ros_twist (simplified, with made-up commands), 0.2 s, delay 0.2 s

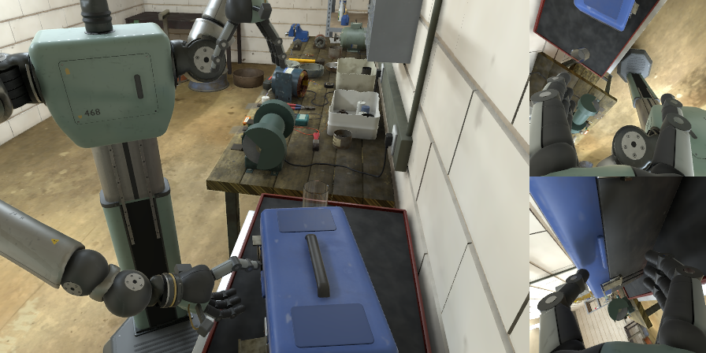R 565 172 1085, -12 90 -41, -6 -42 -91, 82, tips 0 -53 145, 23 47 147, 0 47 147, -23 47 147. L 289 292 1455, 0 0 -100, 0 -100 0, 126, tips 0 76 145, 23 -74 147, 0 -74 147, -23 -74 147. Camera 1087 12 1687, -79 31 -53, 37 93 0

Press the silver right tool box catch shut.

right_twist: {linear: {x: 0.011, y: 0.026, z: 0.044}, angular: {x: -0.45, y: 0.21, z: -0.08}}
right_gripper: {position: 0.078}
right_thumb: {thumb_x: 0.000, thumb_y: 0.009, thumb_z: -0.001}
right_index: {index_x: 0.000, index_y: 0.000, index_z: 0.000}
right_middle: {middle_x: 0.000, middle_y: 0.000, middle_z: 0.000}
right_ring: {ring_x: 0.000, ring_y: 0.000, ring_z: 0.000}
left_twist: {linear: {x: -0.002, y: -0.001, z: 0.001}, angular: {x: 0.00, y: 0.00, z: 0.00}}
left_gripper: {position: 0.126}
left_thumb: {thumb_x: 0.000, thumb_y: 0.000, thumb_z: 0.000}
left_index: {index_x: 0.000, index_y: 0.000, index_z: 0.000}
left_middle: {middle_x: 0.000, middle_y: 0.000, middle_z: 0.000}
left_ring: {ring_x: 0.000, ring_y: 0.000, ring_z: 0.000}
